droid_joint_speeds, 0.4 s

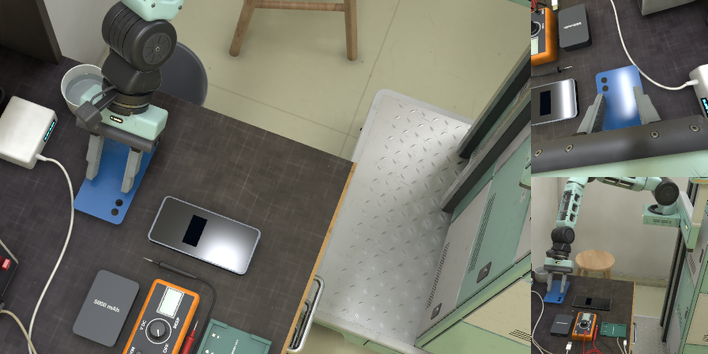R joints -9 72 43 93 -38 8 147, 644 345 33, 0 62 -79, 100 0 0, 43. Torso joints 681. Camera 353 689 1161, 7 -35 -93, -94 -35 6

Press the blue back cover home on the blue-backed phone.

[0.00, 0.01, 0.01, 0.00, -0.07, 0.00, 0.06, 0.73, 0.003]
